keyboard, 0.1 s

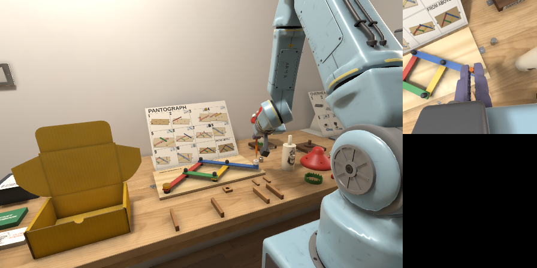R 200 237 724, -9 63 77, 99 -1 12, 7. Base. Camera 403, -1 29 96, 100 5 0

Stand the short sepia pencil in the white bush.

> f2 x7
